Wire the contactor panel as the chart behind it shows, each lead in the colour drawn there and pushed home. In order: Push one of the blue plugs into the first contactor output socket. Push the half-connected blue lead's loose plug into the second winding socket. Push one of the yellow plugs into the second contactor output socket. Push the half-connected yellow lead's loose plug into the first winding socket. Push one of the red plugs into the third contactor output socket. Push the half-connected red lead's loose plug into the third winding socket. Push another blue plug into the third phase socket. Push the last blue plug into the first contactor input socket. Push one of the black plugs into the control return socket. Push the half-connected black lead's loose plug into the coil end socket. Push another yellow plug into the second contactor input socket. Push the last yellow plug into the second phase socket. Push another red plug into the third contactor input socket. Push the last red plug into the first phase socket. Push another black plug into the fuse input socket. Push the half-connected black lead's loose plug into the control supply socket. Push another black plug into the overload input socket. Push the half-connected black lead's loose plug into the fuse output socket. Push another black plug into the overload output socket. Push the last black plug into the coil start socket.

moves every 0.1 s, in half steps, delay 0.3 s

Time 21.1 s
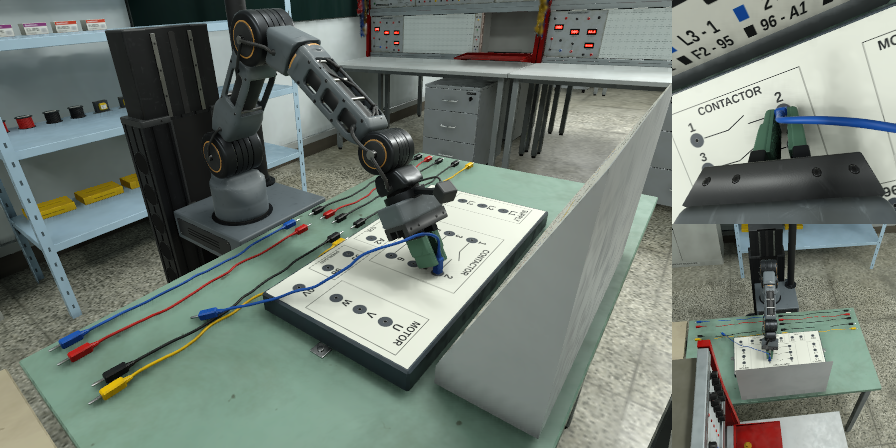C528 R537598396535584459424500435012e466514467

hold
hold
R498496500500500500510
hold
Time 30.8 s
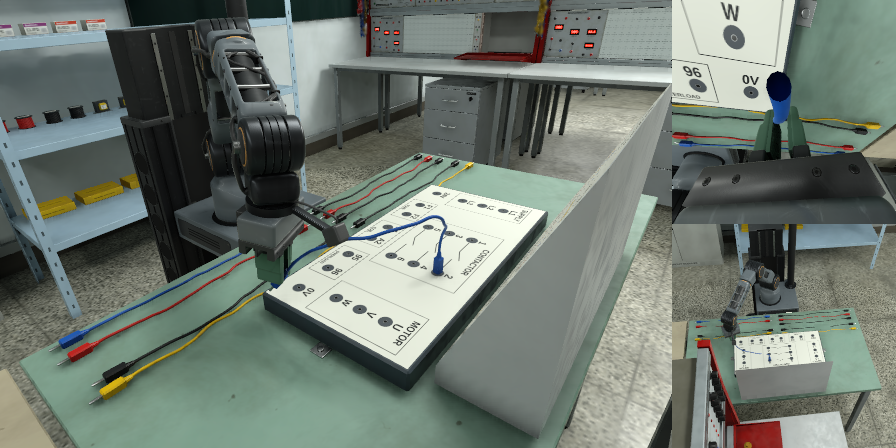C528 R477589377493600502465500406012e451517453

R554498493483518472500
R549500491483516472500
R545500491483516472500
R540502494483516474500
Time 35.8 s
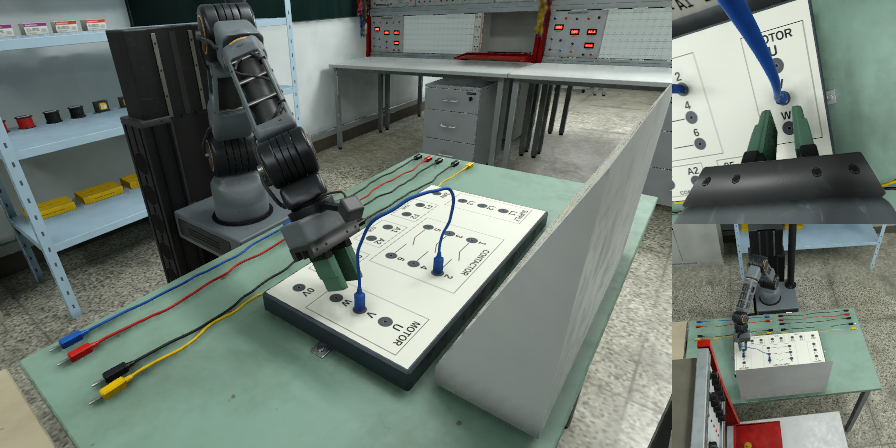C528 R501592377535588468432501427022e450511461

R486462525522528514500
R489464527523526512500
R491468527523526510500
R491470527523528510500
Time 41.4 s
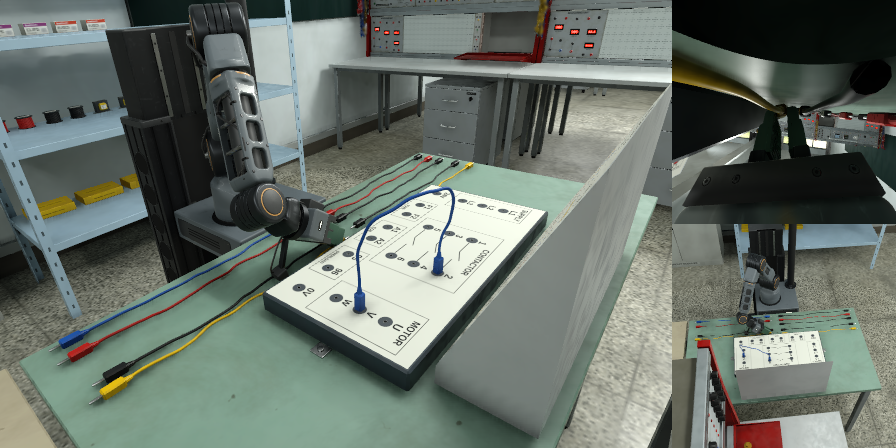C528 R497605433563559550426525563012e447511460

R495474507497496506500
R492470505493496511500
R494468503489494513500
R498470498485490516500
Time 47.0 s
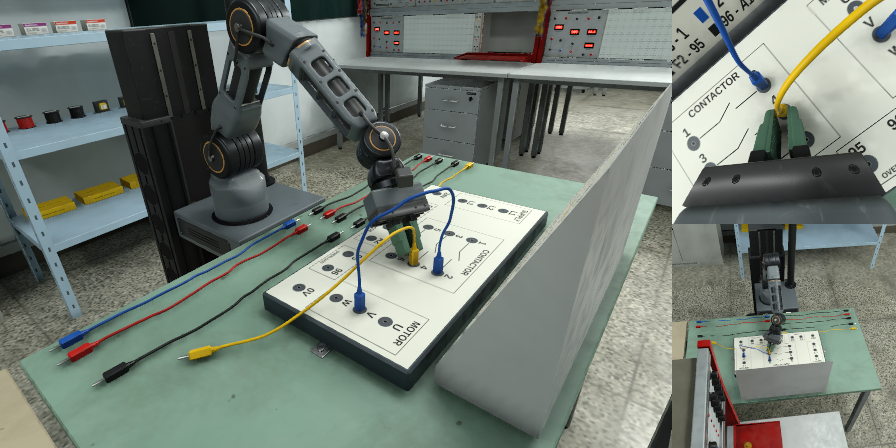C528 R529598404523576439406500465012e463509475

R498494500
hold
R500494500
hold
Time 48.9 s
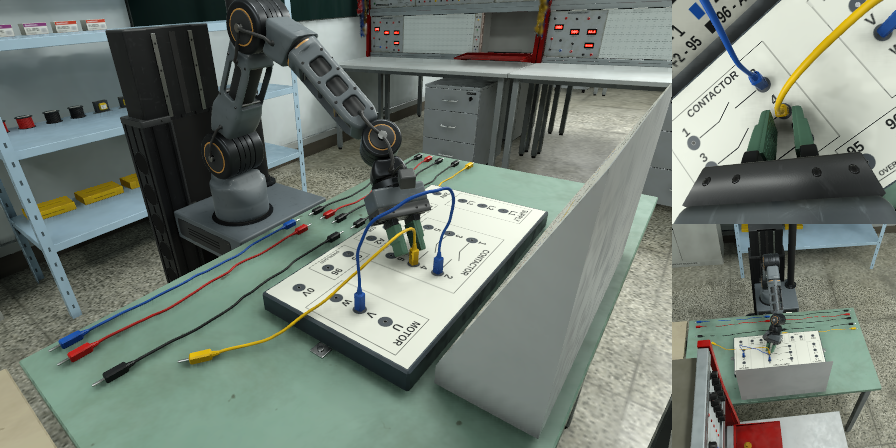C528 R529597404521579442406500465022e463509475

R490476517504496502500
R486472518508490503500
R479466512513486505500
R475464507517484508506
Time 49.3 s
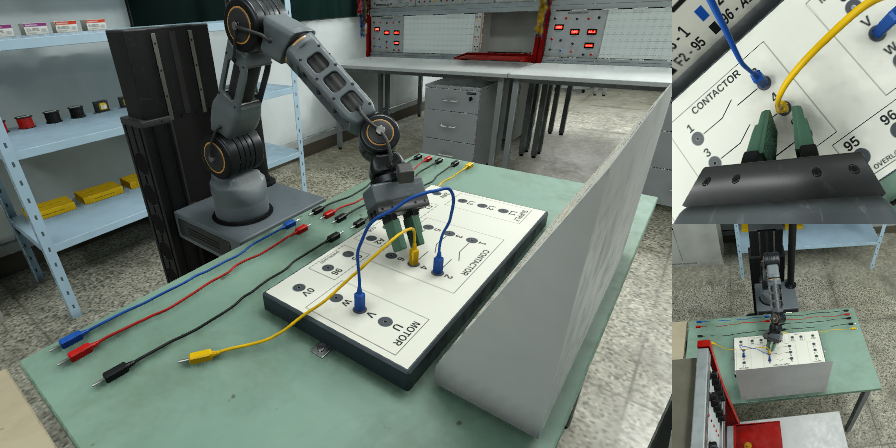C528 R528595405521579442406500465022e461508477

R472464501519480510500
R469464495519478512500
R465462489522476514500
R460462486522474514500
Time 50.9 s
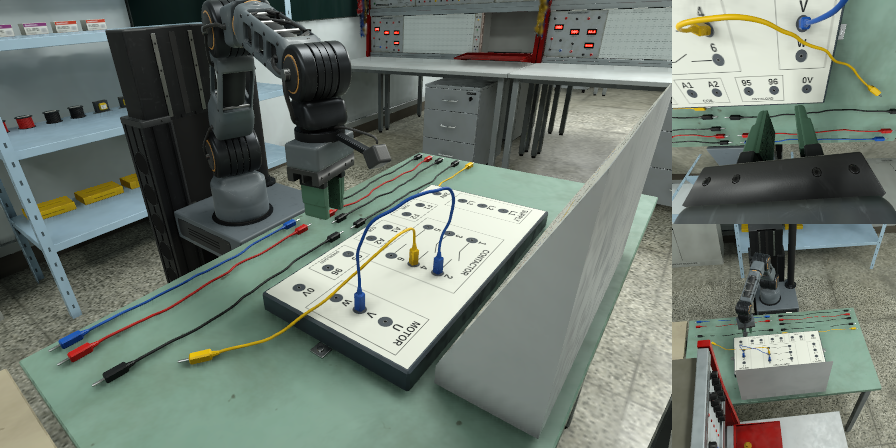C528 R493571391497600502450500413028e453510464

R447528457509474525500
R450532459507474527500
R452536461505474528500
R456538462503474526500
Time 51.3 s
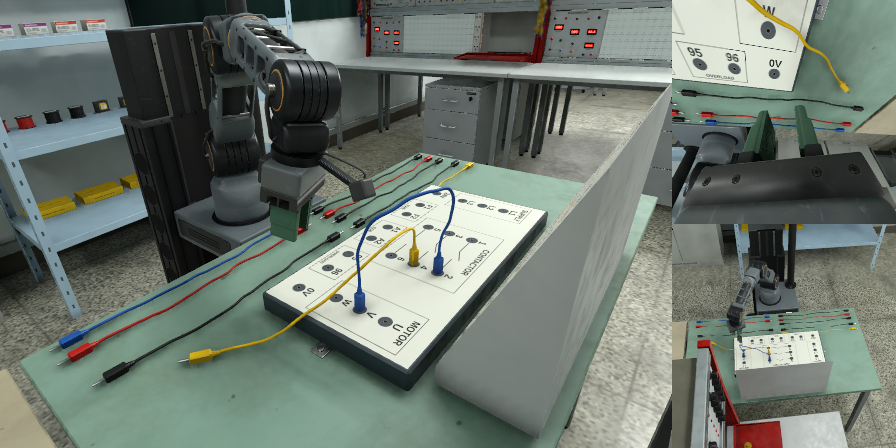C528 R482573383481598507466500406028e454516455

R458540462503474526500
R462540466501474528500
R467540467499474528500
R471540471499474526500
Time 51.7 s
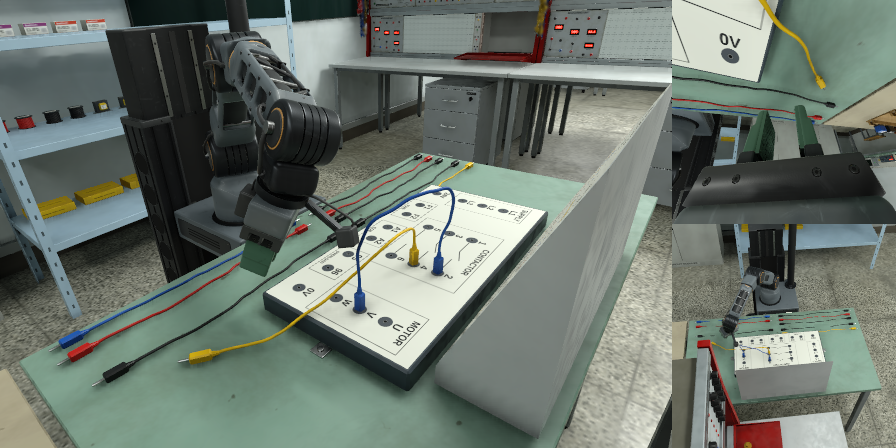C528 R470582373458591505488500401028e456523447

R475538474499476526500
R482532478497476526500
R488528481494478525500
R495524486494482523500
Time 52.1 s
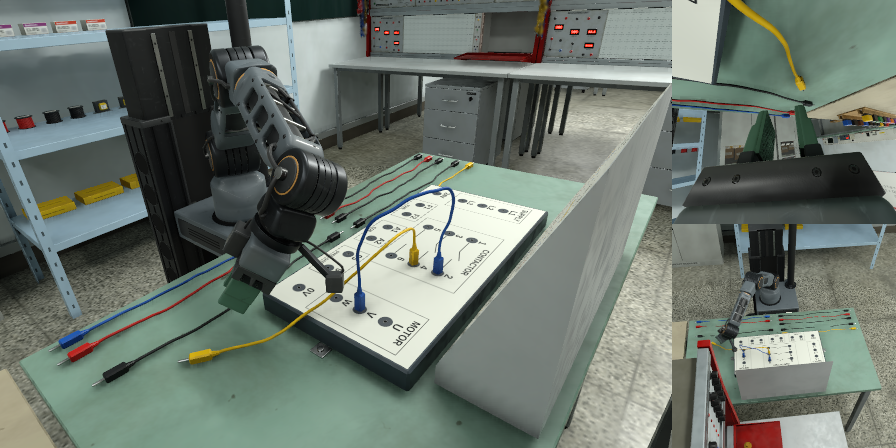C528 R462591366440580495508500400028e458528443

R499518490494486519500
R499512494495488513500
R498506498499494506500
hold
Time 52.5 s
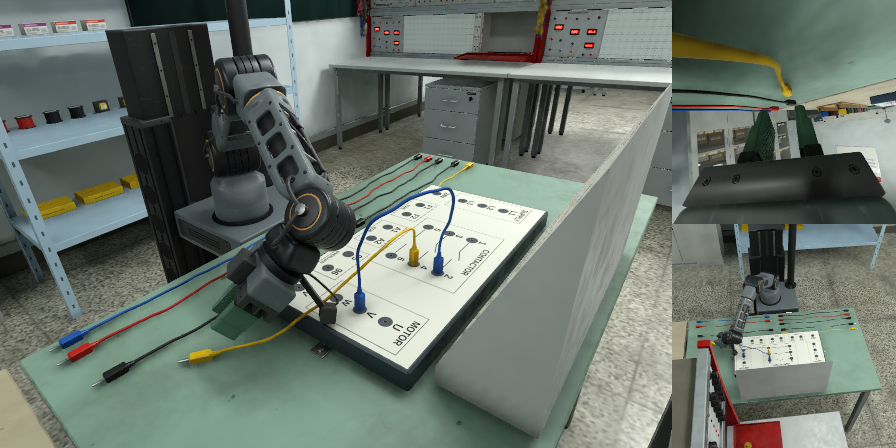C528 R459597362429568484522500403028e461532441

hold
hold
hold
hold
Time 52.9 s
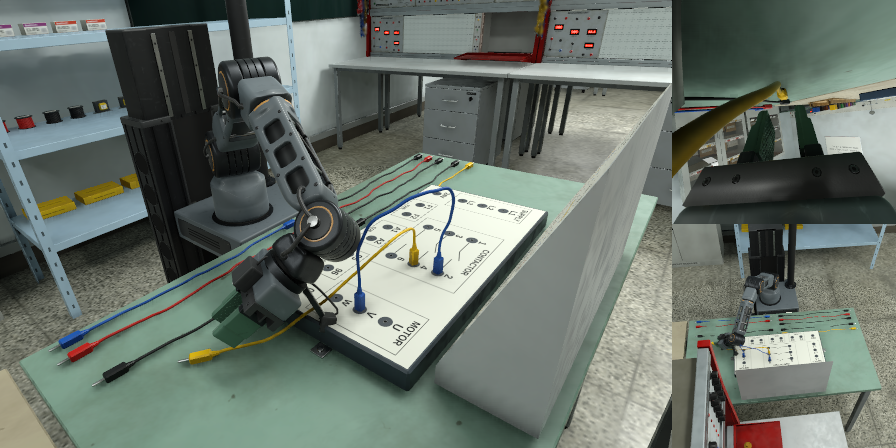C528 R459599361425562477529500404028e462533441

hold
R488502497
R473506493
R461510490
R459514488500498502500
R471520491
R488526497
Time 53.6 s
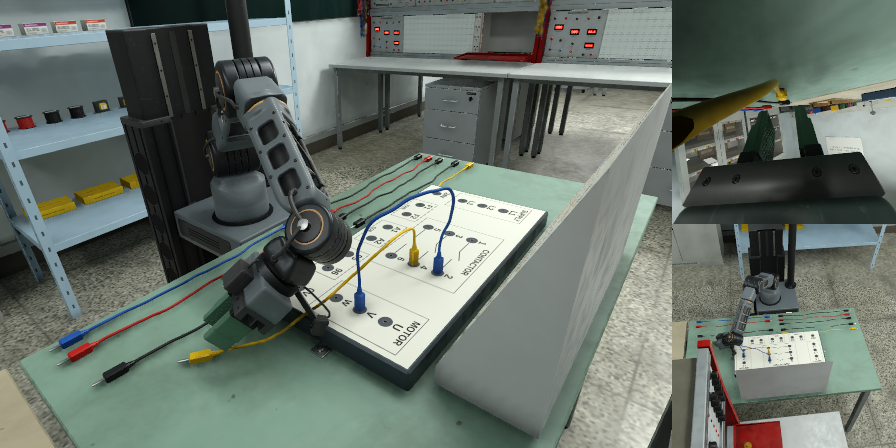C528 R456600360425562477529500404028e460532440

R498524500
R500516500
R500508500
hold
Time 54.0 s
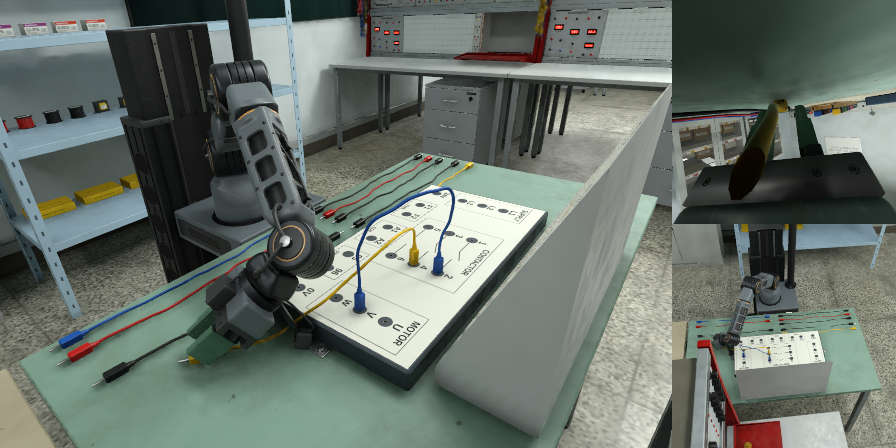C528 R450604358424561477530500405028e458533439

R500502500500500498472
hold
R500502500500500500500
hold
hold
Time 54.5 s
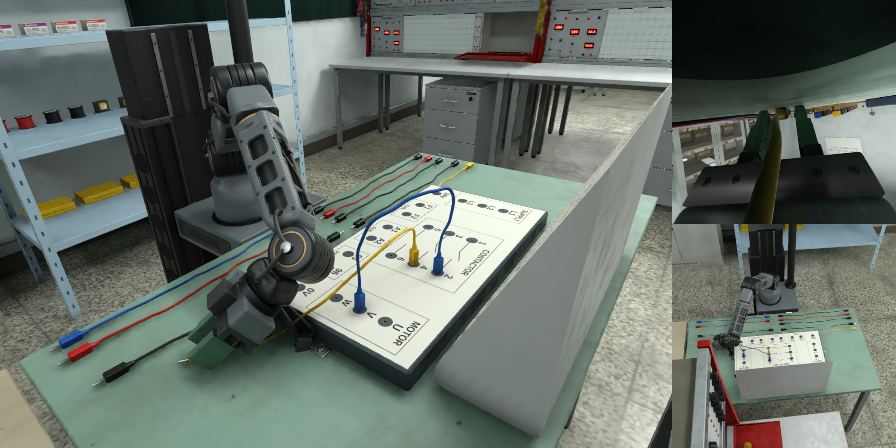C528 R450606358425561477530500405028e458534438

hold
hold
hold
R500492500
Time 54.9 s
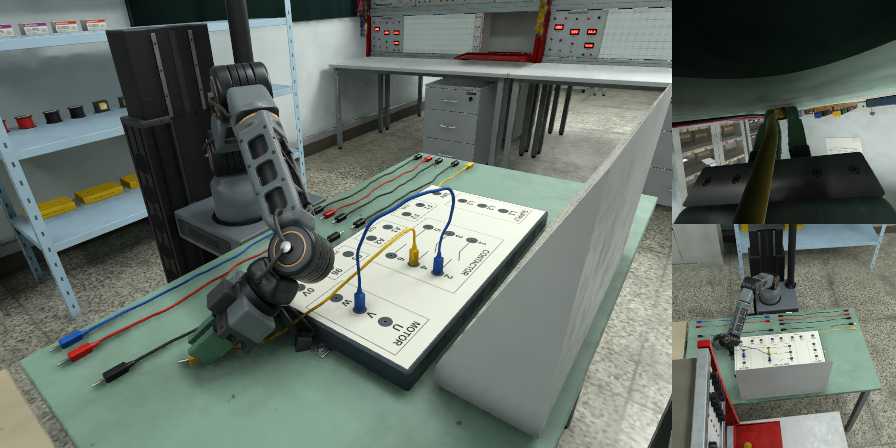C528 R450606358425561477530500405012e458534438

R500482500500500498500
R504472500503500492500
R510468499506500483500
R518470500508500475500
R526474501509500469500
R536476500511498465500
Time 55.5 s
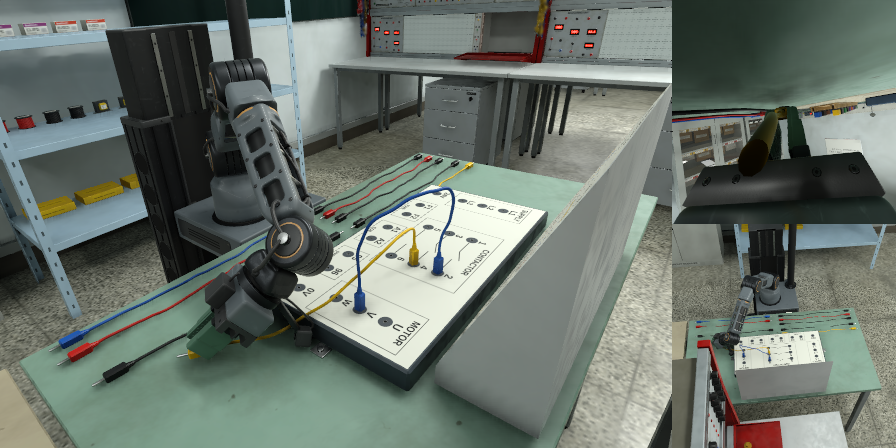C528 R450603358426564477530500405012e457532439

R544478500511498465500
R550482499511500465500
R554484499513500465500
R558484500513498465500
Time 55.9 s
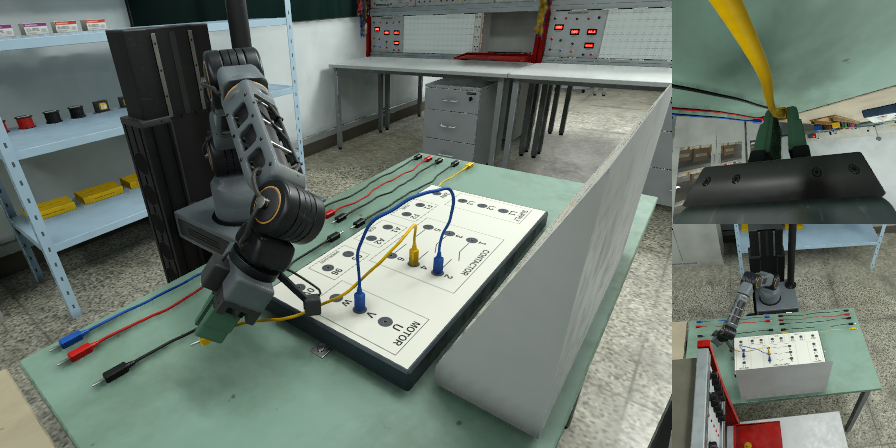C528 R456597358443580482531500405012e455528442

R562486502511498465500
R564488502510500463500
R566490501512500463500
R566490501513498465500
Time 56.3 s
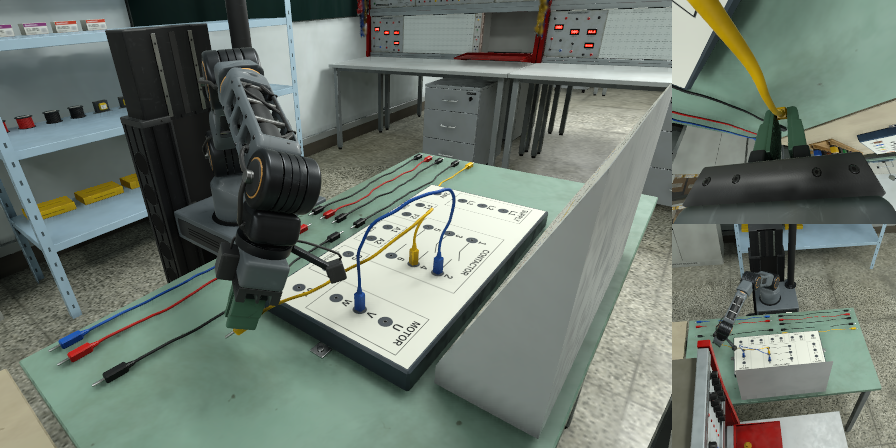C528 R468593358466594489531500405012e455529441

R566492501513498465500
R565492504513500465500
R563494506513500465500
R561496506513500465500
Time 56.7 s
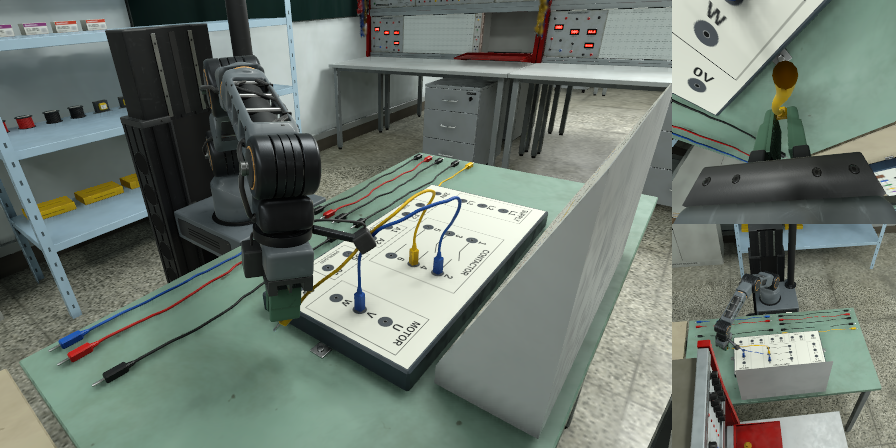C528 R483590359493600498532500405012e456532439

R559498506513498465500
R555498509513498465500
R551498511513500465500
R544500514511500465500
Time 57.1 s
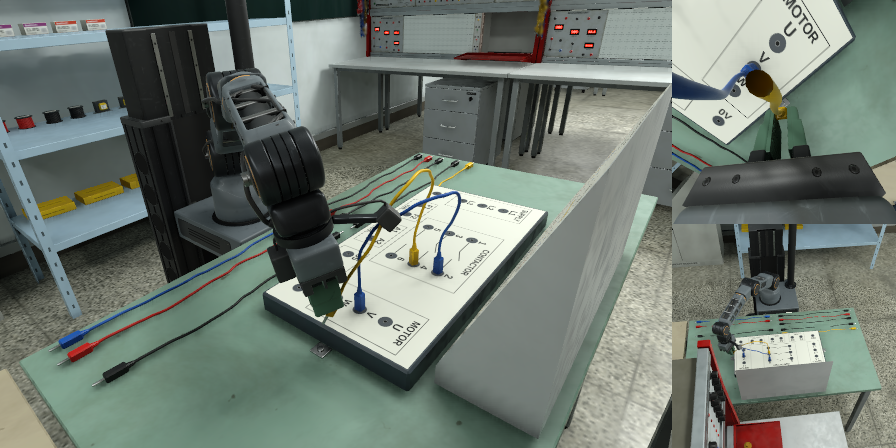C528 R495589360517598506533500406012e456537436

R538502514511498469500
R527504511510498475500
R519506508506500481500
R509504505503500490500
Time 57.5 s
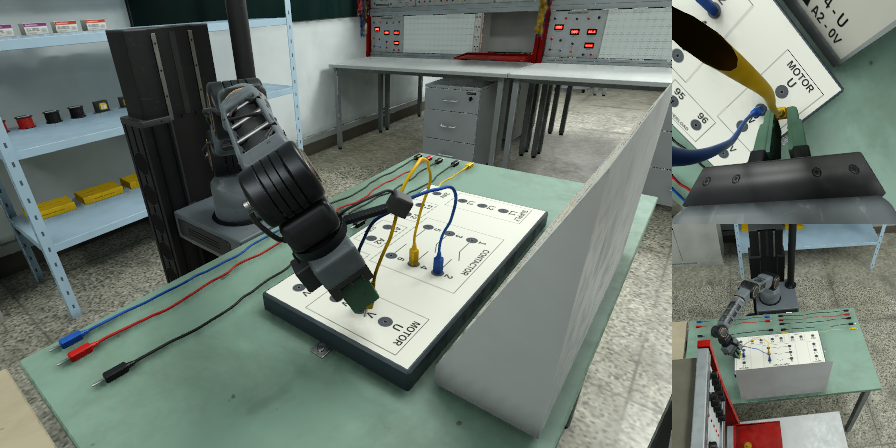C528 R508589362545588516534500406012e456540434

hold
hold
hold
hold
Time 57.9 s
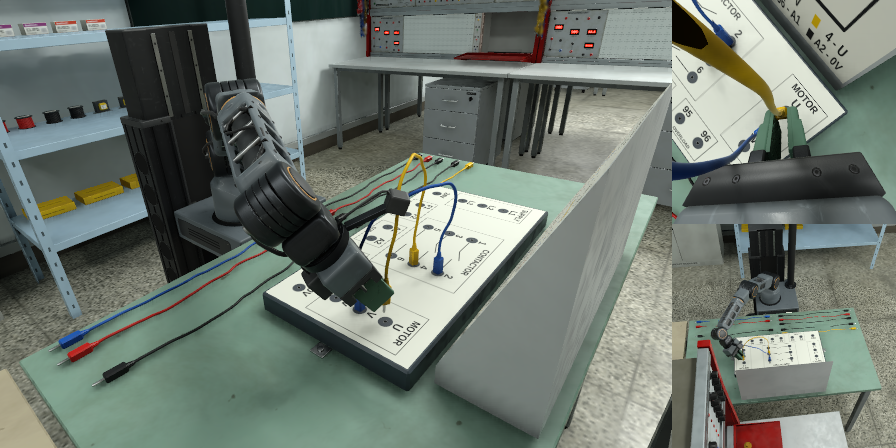C528 R513589364557580521535500406012e456540433

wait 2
R500510500502500498500
R500518500502500496500
R500522500502500496500
R500518500
R500516500
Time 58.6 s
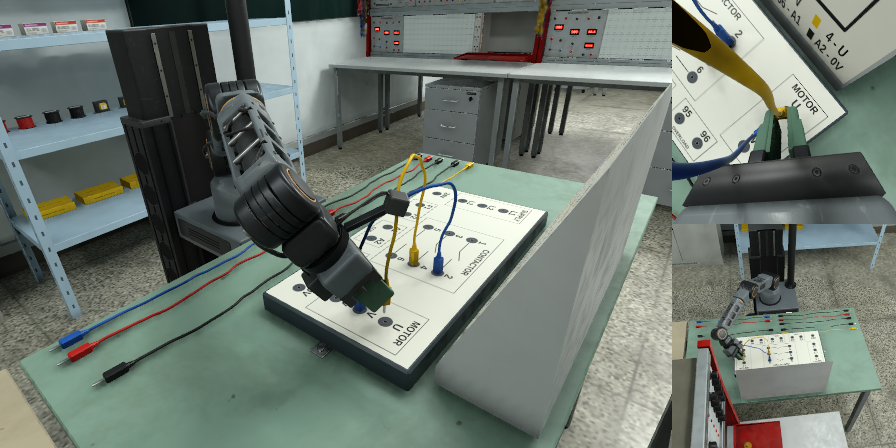C528 R513590364558579522535500406012e456541433

R500512500
hold
hold
hold
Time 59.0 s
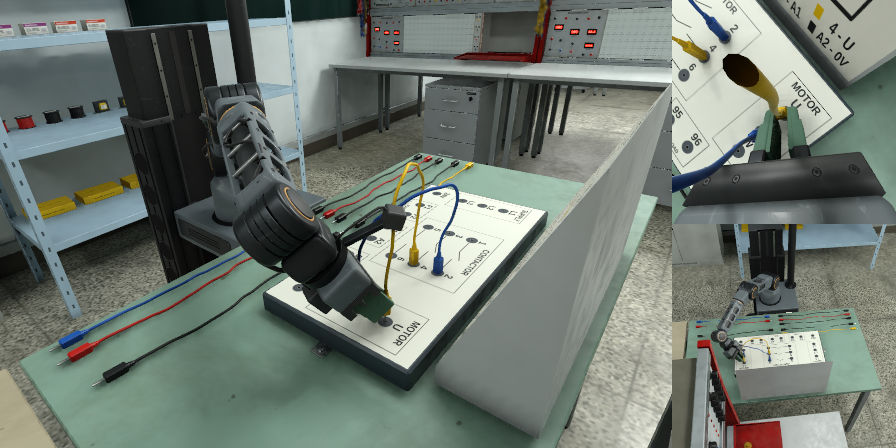C528 R513594364559577522535500406012e455542432

R498516500
R498530500
R500538500
R500540500
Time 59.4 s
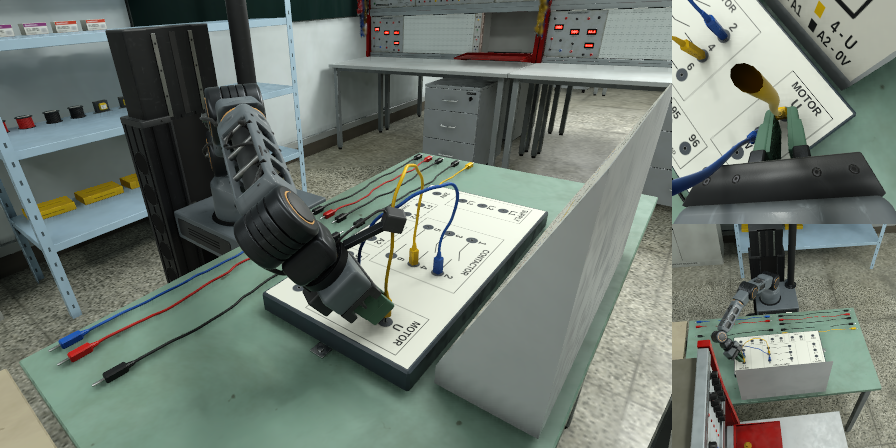C528 R513595364559577522535500406012e456542432

R500536500
hold
R500522500
R500506500
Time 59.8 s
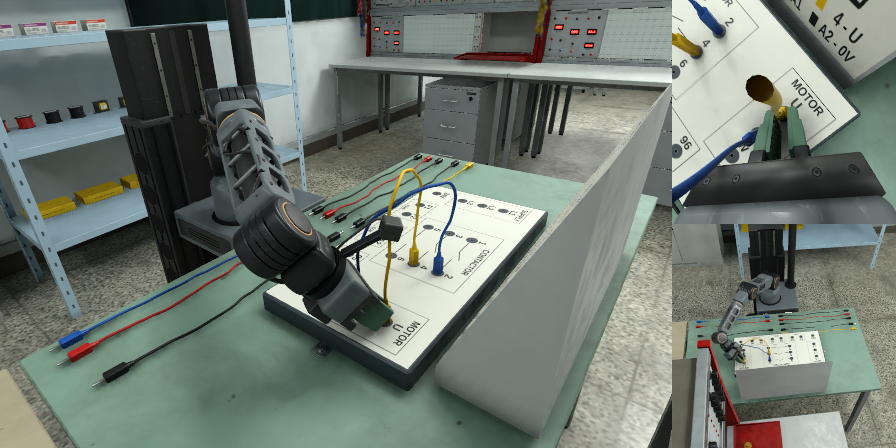C528 R513598364561576522535499406012e455543432

R500500500
R500496500
hold
hold
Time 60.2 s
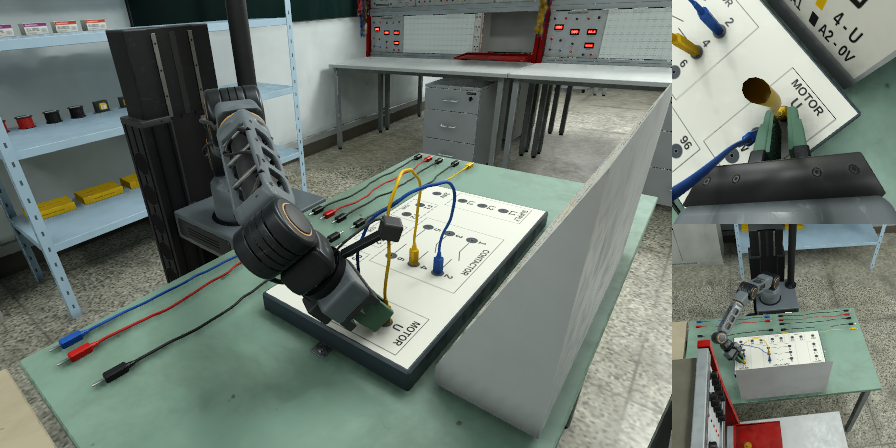C528 R513598364561576522535500406012e455543432

R500496498500500500510
hold
hold
R498498500
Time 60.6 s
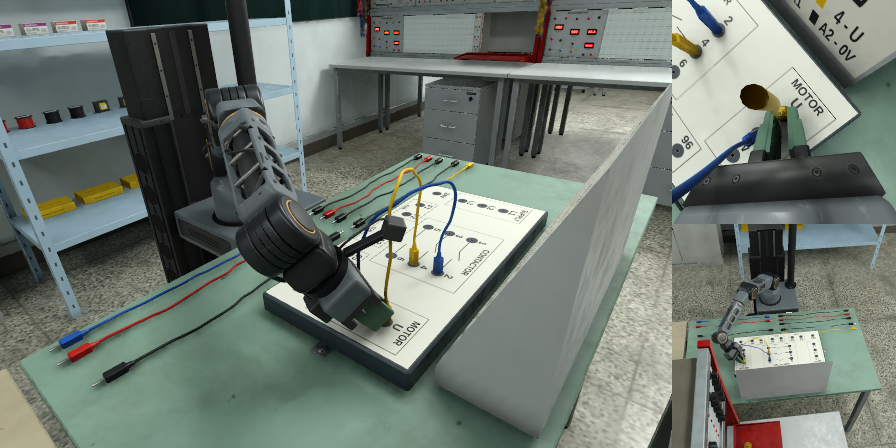C528 R513598364559578522535500406012e456542432

R498500500
R496494498
R490488497
R481480494498506504500
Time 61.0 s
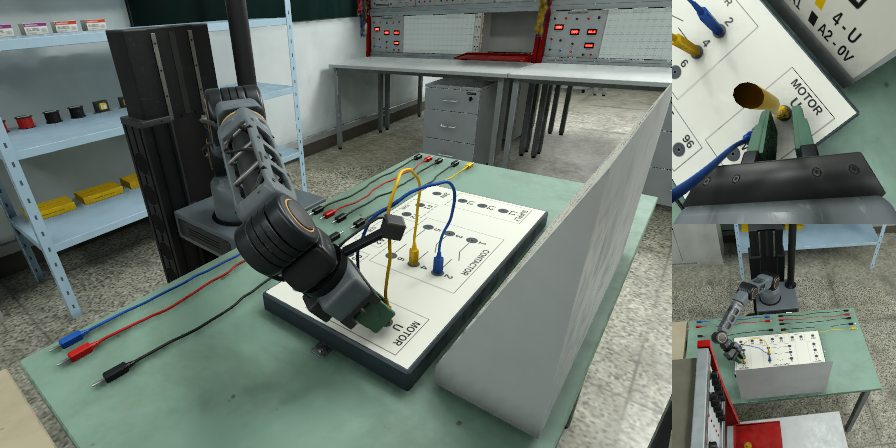C528 R513597364559577522535500406022e456542432

R475472490497512508500
R471466491495518513500
R469466491496524517500
R469464493496528521500
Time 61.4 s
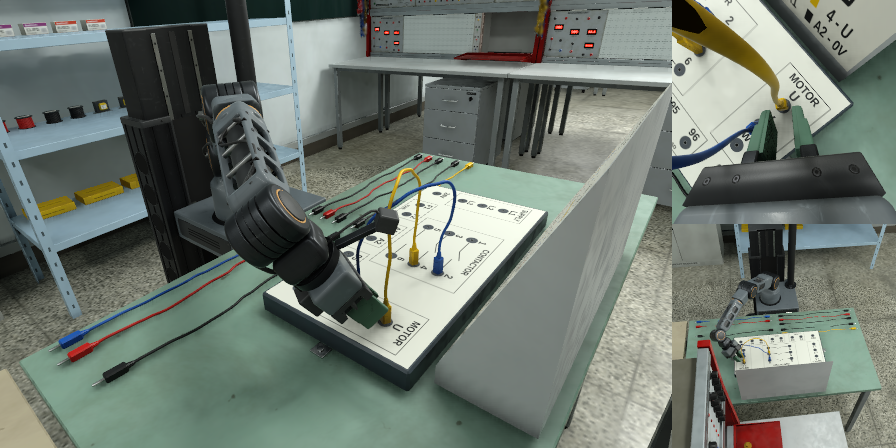C528 R510594363558579520532500405022e454541432

R467464495498530520500
R468464503498532520500
R469464507498532520500
R471466513500530522500
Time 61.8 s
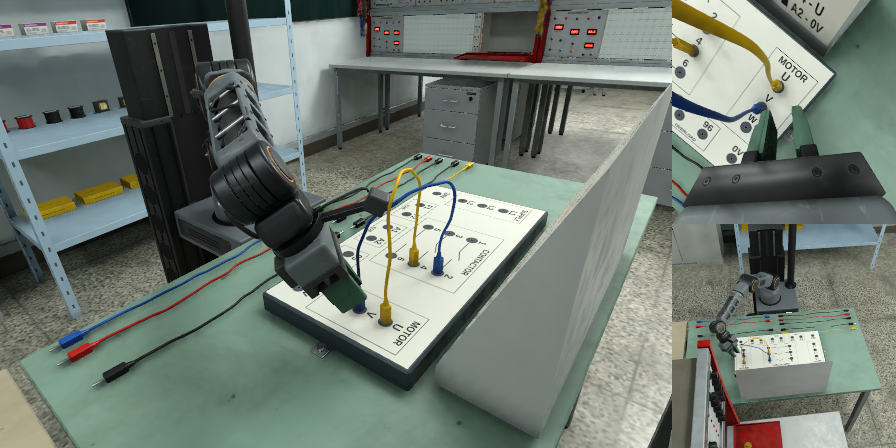C528 R504587361551585508516500401022e452532437

R472468517502530522500
R472470523504530520500
R473472527506532519500
R473478531506532519500
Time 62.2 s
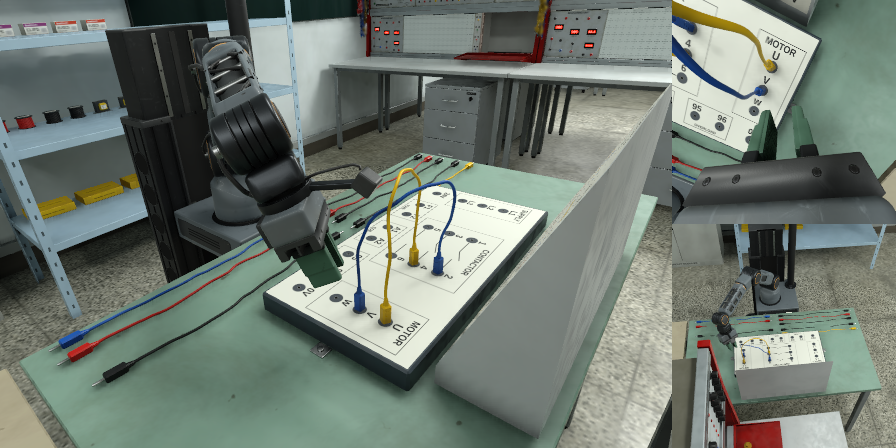C528 R496578363536593496489500401022e451524444

R473482535506530519500
R472488537508530519500
R472492539510530519500
R472496541512530519500
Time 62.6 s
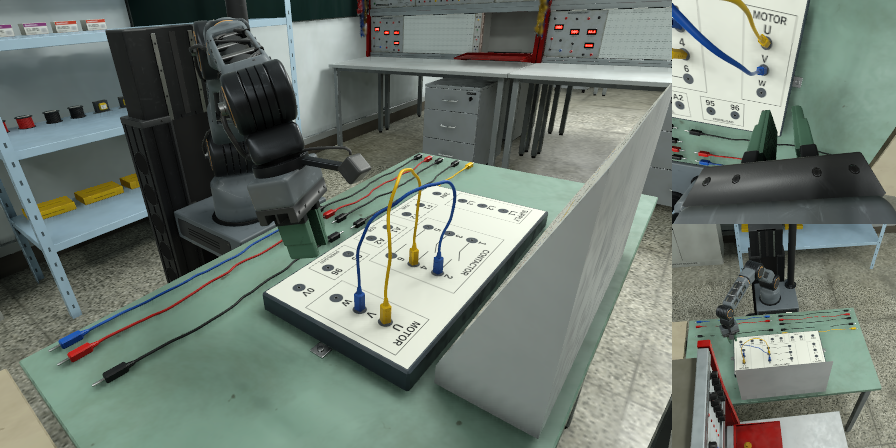C528 R490573369520598492465500406022e450517452

R474500545512532519500
R476504545512532517500
R477506547514530515500
R477510549516530515500
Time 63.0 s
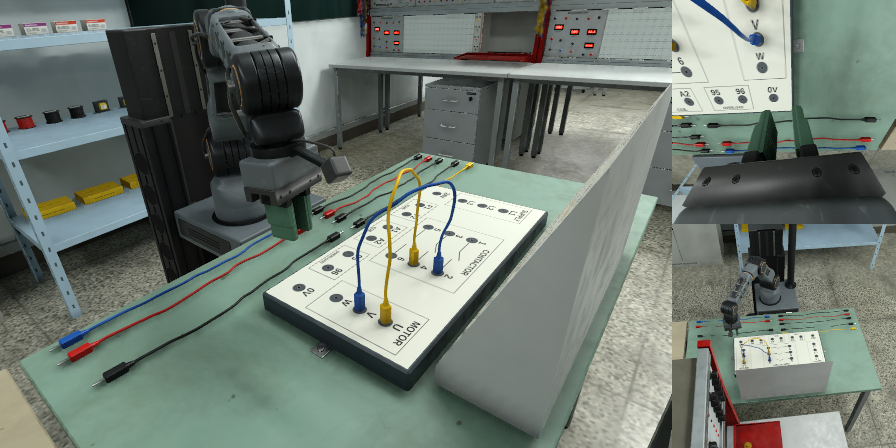C528 R484571377506600496447500415022e449513458

R479512548516530515500
R481514548518532514500
R481516548517532512500
R483518548517530510500
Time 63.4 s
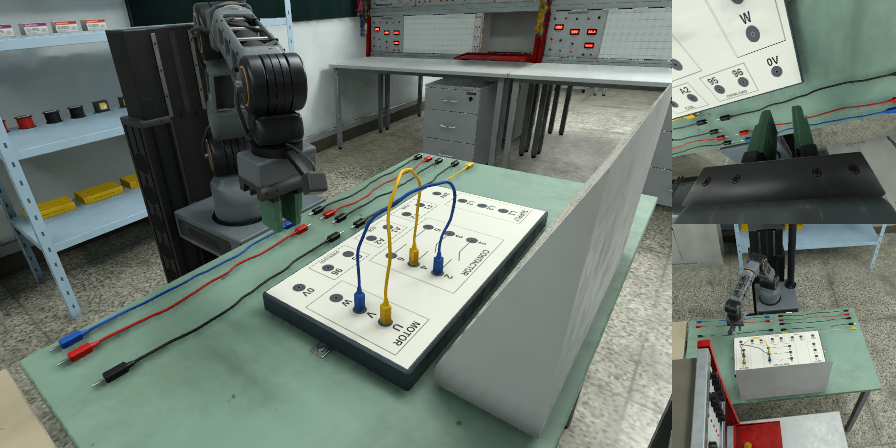C528 R478573389493599508426500433022e449510462

R485518550519530510500
R487520550519530508500
R487522550519532508500
R489522547521532506500
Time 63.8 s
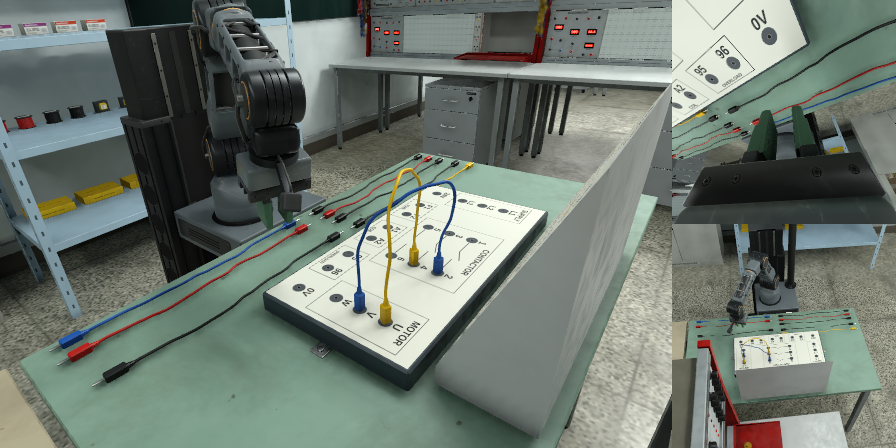C528 R474577400488597523412500452022e448509464

R491524547521530506500
R491524547521530504500
R493522547520530502500
R492522543520532502500
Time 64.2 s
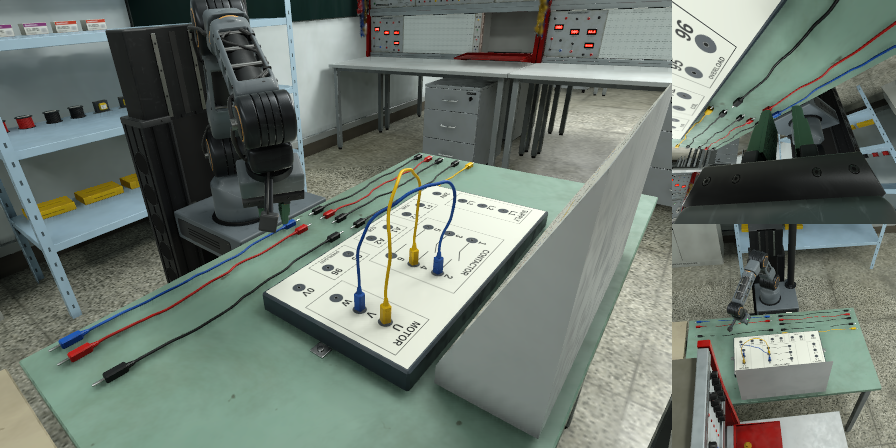C528 R471581410490591540403500475022e447508465

R494522543520532502500
R496522543522530500500
R496522541522530498500
R496522539520532496500
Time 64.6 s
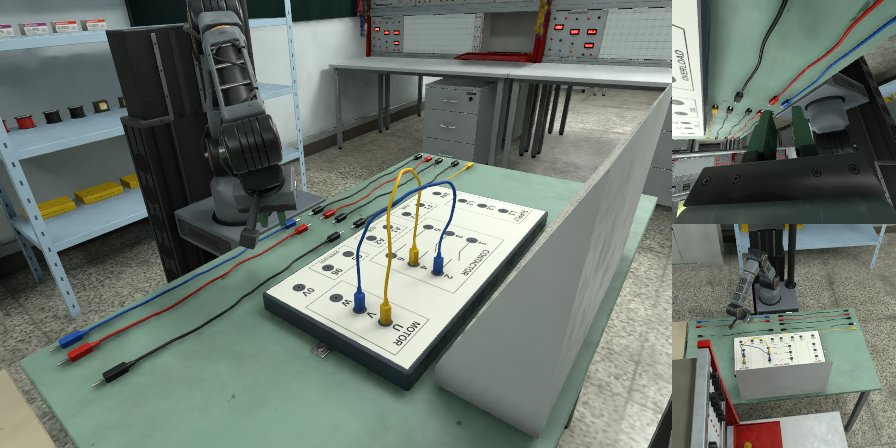C528 R470587421499584555400500499022e445508466

R498520536519532494500
R499520532519530494500
R501520530519530494500
R501516528519530492500
